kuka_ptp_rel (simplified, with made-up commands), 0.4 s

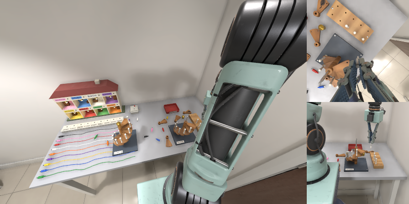R joints 31 16 -14 114 5 50 -10, 343 -289 222, 1 -1 -100, -60 -80 0, 8. Torso joints 386. Base. Camera 2 118 729, 73 -15 -67, -21 -98 0

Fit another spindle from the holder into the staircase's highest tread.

PTP_REL {A1 -4.44, A2 -5.77, A3 1.22, A4 7.52, A5 -1.88, A6 -1.99, A7 6.47}
GRIP(0.0)
